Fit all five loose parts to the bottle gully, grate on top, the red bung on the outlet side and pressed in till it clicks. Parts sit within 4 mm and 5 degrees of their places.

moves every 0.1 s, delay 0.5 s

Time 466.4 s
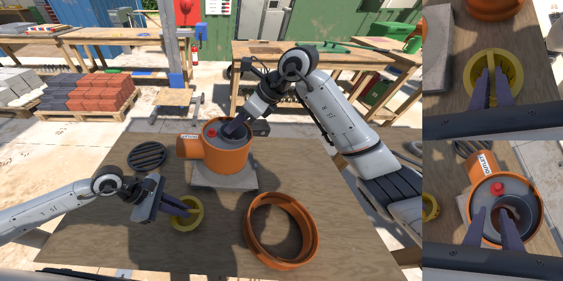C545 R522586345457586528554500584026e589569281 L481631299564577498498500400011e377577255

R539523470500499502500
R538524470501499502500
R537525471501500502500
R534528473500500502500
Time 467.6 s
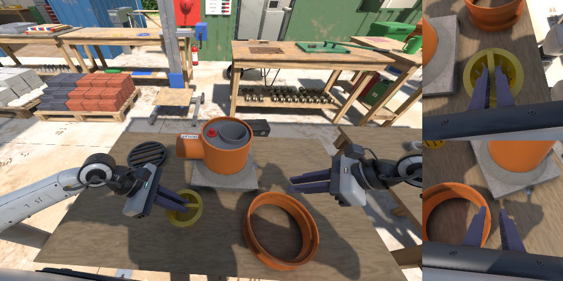C545 R566616311450581532553500584026e625577221 L481623299564577498498500400011e375573257

hold
R499507501500500501500 L501492500
R499514502 L501483501
R499521502501500501500 L502470503
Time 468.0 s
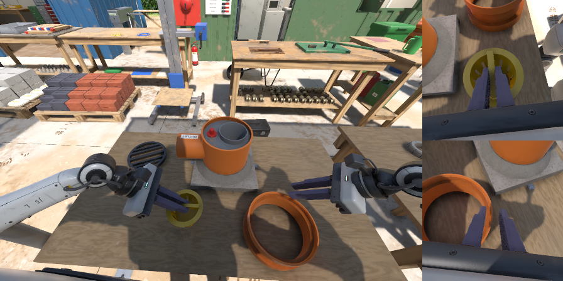C545 R567618311451581532554500584026e625577220 L481623299564577498498500400011e376573257

R499525501501500501500 L503458505
R499521500 L506451508
R500513500500500500474 L509449513500500500500
L512450517
L515454522
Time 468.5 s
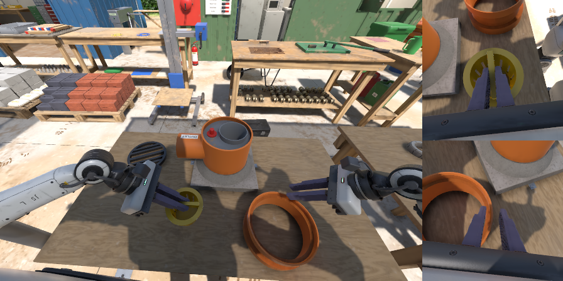C545 R567624311450580532554500584026e623579219 L481615299564577498498500400011e375572259

L519459528
R500500500 L522464533
L525470537
L527475540501499500500
